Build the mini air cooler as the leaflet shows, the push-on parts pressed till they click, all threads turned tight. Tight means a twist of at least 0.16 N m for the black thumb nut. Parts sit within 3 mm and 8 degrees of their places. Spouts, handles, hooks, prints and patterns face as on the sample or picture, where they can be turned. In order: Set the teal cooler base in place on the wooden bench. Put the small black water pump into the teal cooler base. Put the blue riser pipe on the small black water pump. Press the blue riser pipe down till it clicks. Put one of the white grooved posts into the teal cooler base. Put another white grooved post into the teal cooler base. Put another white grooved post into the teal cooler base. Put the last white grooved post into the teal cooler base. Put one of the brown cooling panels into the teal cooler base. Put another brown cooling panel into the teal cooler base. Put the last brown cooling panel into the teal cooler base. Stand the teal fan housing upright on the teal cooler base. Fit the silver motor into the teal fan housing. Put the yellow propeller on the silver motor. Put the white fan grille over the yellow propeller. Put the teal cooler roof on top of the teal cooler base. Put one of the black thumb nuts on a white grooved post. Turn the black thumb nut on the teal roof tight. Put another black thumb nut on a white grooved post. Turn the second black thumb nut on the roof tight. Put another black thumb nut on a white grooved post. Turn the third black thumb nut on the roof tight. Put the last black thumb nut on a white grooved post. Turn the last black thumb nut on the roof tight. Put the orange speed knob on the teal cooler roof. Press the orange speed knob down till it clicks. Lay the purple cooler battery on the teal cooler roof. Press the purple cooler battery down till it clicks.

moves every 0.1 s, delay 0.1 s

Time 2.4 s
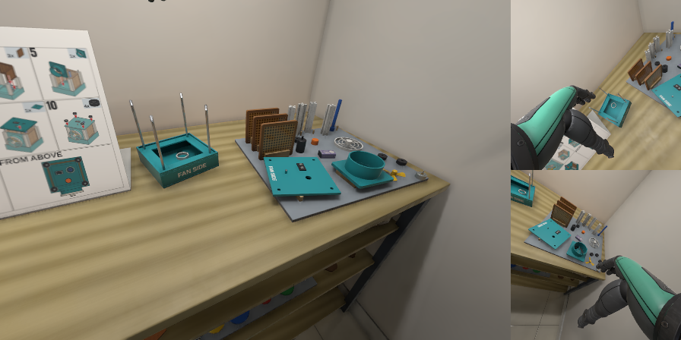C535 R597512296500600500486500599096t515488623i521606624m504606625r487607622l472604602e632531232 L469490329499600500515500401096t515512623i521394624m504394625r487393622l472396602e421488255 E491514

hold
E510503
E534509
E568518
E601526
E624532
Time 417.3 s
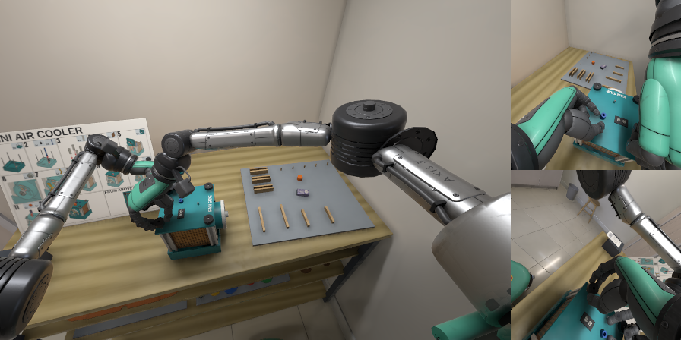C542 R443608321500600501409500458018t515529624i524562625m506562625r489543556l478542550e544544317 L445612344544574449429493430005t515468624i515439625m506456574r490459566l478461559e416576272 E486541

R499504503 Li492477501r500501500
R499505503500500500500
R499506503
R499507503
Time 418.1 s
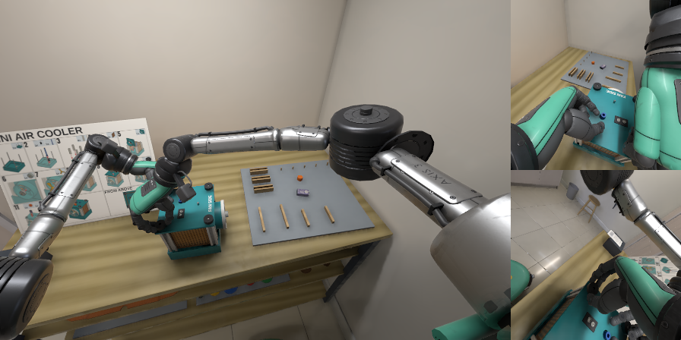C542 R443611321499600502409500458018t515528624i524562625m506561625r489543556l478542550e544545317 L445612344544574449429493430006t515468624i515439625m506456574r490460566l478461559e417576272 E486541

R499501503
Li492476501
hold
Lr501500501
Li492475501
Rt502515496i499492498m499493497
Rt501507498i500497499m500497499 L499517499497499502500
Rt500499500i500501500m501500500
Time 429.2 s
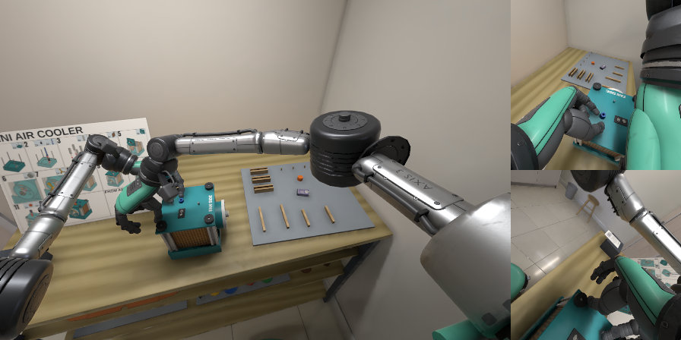C542 R436611322499600502409500458031t513525624i524570625m506570625r490540566l478539560e536547315 L445612344544574449429494430006t515468625i515438625m506456574r490460565l478461559e417576272 E486541

R508503504t505490501
R508503503
R499502504t506488502 Lr500500501
Rt507486502
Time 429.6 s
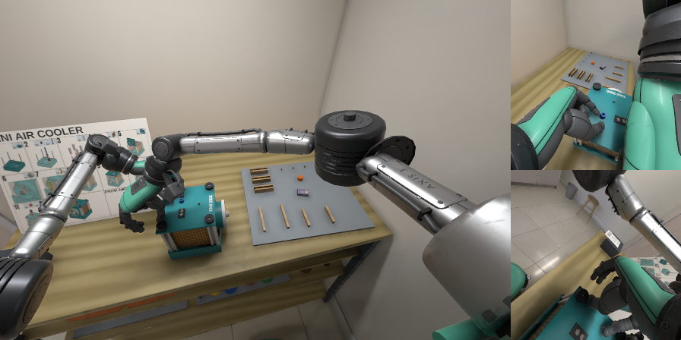C542 R438611322499600502409500457028t512528623i524570625m506570625r490540566l478539560e538547316 L445612344544574449429494430006t515468625i515438625m506456574r491460566l478461559e417576272 E486541

Rt507486502
hold
Rt506489501 Li492479502
hold
Lr499500501
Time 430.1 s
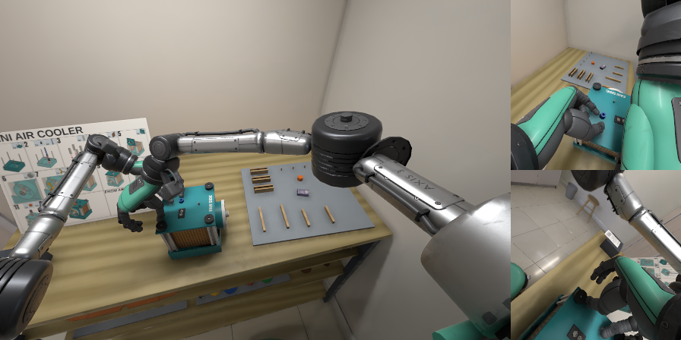C542 R436611322499600502410500457032t514523625i524570625m506570625r490540566l478539560e537547315 L445612344544574449429494430006t515468625i515438625m506456574r490460566l478461559e417576272 E486541

R502502504
R502500504
R504498503
R507497502t505492500 L500517499
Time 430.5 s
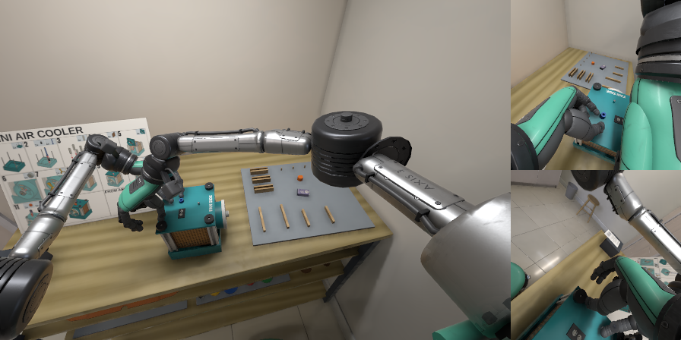C542 R436611323499600502410500457036t515520625i524570625m506570625r490540566l478539560e537547315 L445612344544574449429494430006t515468625i515438626m506456574r490460566l478461559e417576272 E486541

R511497500499499499500t505496500
R513498500499497499500t504500500
R513500500499494499500t498506500
R510503501499491499500t496508499 Li492477500r501500500
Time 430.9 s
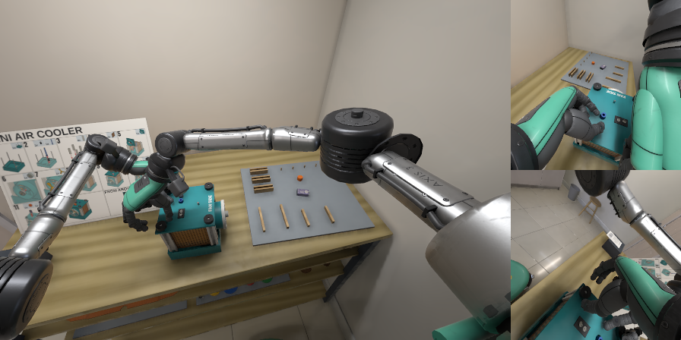C542 R441609322500600502411501455041t520515625i524570625m506570625r490540566l478539560e540546316 L445612344544574449429494430006t515468625i515439626m506456574r490460566l478461559e417576272 E486541

R506504502499486499500t495507499
R502505502499483500500
R500506502499481500500t499502500
R499507502499482500500
